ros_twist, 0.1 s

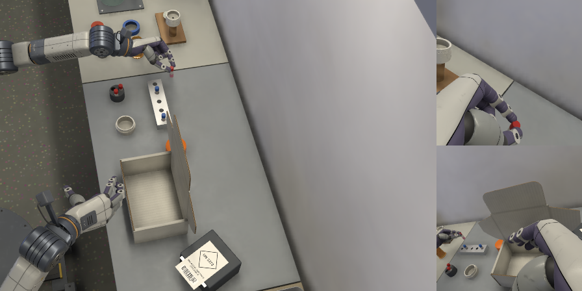R 459 -212 284, 3 85 -53, 100 -4 0, 96, tips 15 -10 124, 21 99 126, 4 104 126, -12 105 122, -28 103 103. L 743 256 90, 58 -59 -56, -72 -70 -1, 2, tips 15 -33 124, 16 -55 125, 6 -45 63, -10 -41 57, -22 -41 52. Camera 488 -866 1503, 20 49 -85, 97 -25 8

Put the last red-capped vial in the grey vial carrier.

right_twist: {linear: {x: 0.000, y: 0.000, z: 0.000}, angular: {x: 0.00, y: 0.00, z: 0.00}}
right_gripper: {position: 0.096}
right_thumb: {thumb_x: 0.000, thumb_y: 0.000, thumb_z: 0.000}
right_index: {index_x: 0.000, index_y: 0.000, index_z: 0.000}
right_middle: {middle_x: 0.000, middle_y: 0.000, middle_z: 0.000}
right_ring: {ring_x: 0.000, ring_y: 0.000, ring_z: 0.000}
right_little: {little_x: 0.000, little_y: 0.000, little_z: 0.000}
left_twist: {linear: {x: -0.231, y: 0.013, z: 0.028}, angular: {x: 0.00, y: 0.00, z: 0.00}}
left_gripper: {position: 0.000}
left_thumb: {thumb_x: 0.000, thumb_y: 0.000, thumb_z: 0.000}
left_index: {index_x: 0.000, index_y: 0.000, index_z: 0.000}
left_middle: {middle_x: 0.000, middle_y: 0.000, middle_z: 0.000}
left_ring: {ring_x: 0.000, ring_y: 0.000, ring_z: 0.000}
left_little: {little_x: 0.000, little_y: 0.000, little_z: 0.000}
